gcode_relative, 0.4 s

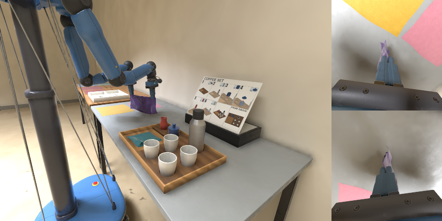R 541 0 976, 8 3 -100, -91 -40 -9, 2. L 451 206 977, 8 3 -100, 92 39 9, 2. Base. Camera -16 -1034 1233, 52 80 -30, 84 -54 2

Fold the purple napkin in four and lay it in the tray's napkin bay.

T1 G91 G1 X23.2 Y25.8 Z-4.1 A0.4 B-1.2 C10.4 S0.0
T2 G91 G1 X-11.6 Y5.9 Z-3.8 A0.4 B-1.2 C10.4 S4.9
